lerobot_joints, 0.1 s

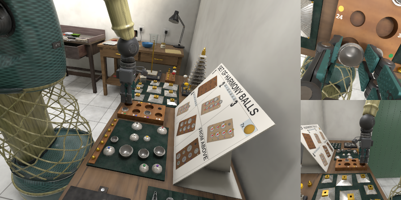R joints 141 -3 15 126 -26 -17 42, 568 -95 67, 0 -1 -100, -6 -100 1, 38. Torso joints 577. Camera 705 -695 429, -4 85 -52, 99 10 8
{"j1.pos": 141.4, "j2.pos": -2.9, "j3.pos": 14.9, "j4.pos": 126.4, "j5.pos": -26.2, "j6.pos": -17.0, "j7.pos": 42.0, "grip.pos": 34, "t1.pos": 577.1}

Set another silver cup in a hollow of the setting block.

{"j1.pos": 141.1, "j2.pos": -3.0, "j3.pos": 15.3, "j4.pos": 126.2, "j5.pos": -26.1, "j6.pos": -16.8, "j7.pos": 42.2, "grip.pos": 31, "t1.pos": 578.1}
